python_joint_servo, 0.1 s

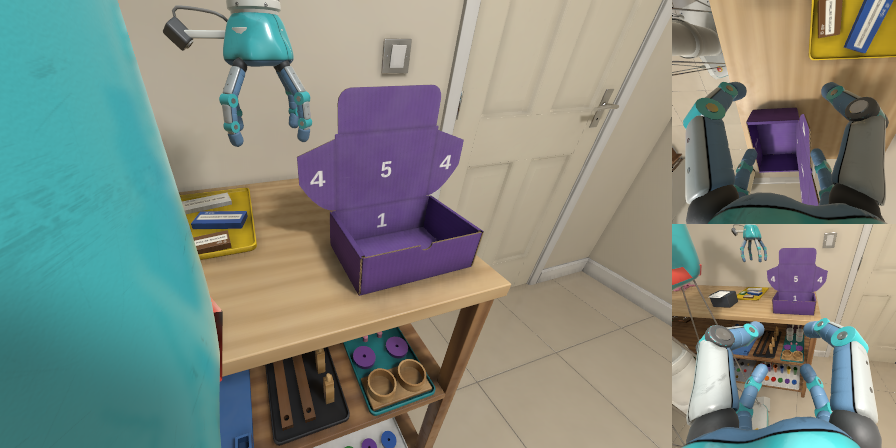R joints 0 40 -9 113 115 -66 63, 343 -183 206, 10 98 -15, 68 -17 -71, 60, tips 0 -37 123, 36 0 123, 0 36 123, -37 0 123. L joints 28 122 -44 133 107 -62 -35, 260 463 252, 0 0 -100, -47 88 0, 102, tips 0 58 123, 58 0 123, 0 -57 123, -57 0 124. Torso joints 582. Base. Head 57 31. Camera 123 75 339, 46 72 -52, 84 -54 0
right.servo_j([-0.001, 0.697, -0.149, 1.977, 2.012, -1.146, 1.104])
right.gripper.move(0.060)
right.move_thumb(0.000, -0.037, 0.123)
right.move_index(0.036, 0.000, 0.123)
right.move_middle(0.000, 0.036, 0.123)
right.move_ring(-0.037, 0.000, 0.123)
left.servo_j([0.494, 2.138, -0.761, 2.316, 1.862, -1.078, -0.612])
left.gripper.move(0.102)
left.move_thumb(0.000, 0.058, 0.123)
left.move_index(0.058, 0.000, 0.123)
left.move_middle(0.000, -0.057, 0.123)
left.move_ring(-0.057, 0.000, 0.124)
torso.move(0.582)
base.move(0.000, 0.000, 0.000)
head.move(1.001, 0.549)

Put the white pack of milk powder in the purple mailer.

right.servo_j([-0.002, 0.697, -0.149, 1.976, 2.011, -1.145, 1.104])
right.move_index(0.037, 0.000, 0.123)
right.move_middle(0.000, 0.037, 0.123)
right.move_ring(-0.036, 0.000, 0.123)
left.servo_j([0.466, 2.203, -0.944, 2.210, 1.892, -0.939, -0.813])
left.move_middle(0.000, -0.058, 0.123)
left.move_ring(-0.058, 0.000, 0.124)
head.move(0.999, 0.550)
